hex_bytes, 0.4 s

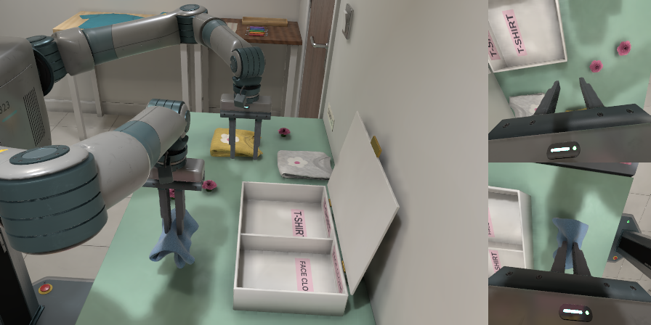R -127 609 691, 0 100 1, -100 0 7, 15. L 22 601 991, 0 100 0, -100 0 4, 50. Base. Camera 723, 2 54 84, 100 -4 0

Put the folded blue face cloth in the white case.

83B5F16E781B8087E9EF58008008008008008009B9800800800
